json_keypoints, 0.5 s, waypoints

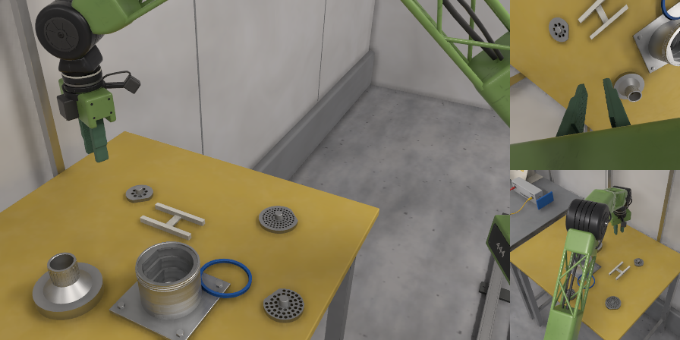R 963 -98 182, 0 0 -100, -63 78 0, 28. Camera 694 715 692, -2 -83 -55, -100 2 1
{"arm": {"points": [962.6, -98.7, 301.9, 977.7, -116.9, 181.8, 947.4, -79.5, 182.0]}}

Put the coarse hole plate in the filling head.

{"arm": {"points": [951.9, -147.8, 271.9, 972.5, -160.2, 151.9, 930.9, -135.9, 151.9]}}
